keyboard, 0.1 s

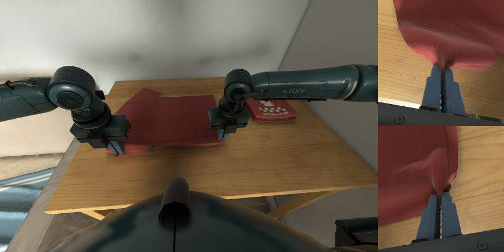R 116 387 313, 0 100 7, 100 -1 8, 4. L -207 347 232, 0 100 5, 100 0 8, 4. Base. Head -4 47. Camera 439, 0 73 68, 100 0 0

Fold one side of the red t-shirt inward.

R> r4 w4 k1 z2 L> a1 r8 w8 x4
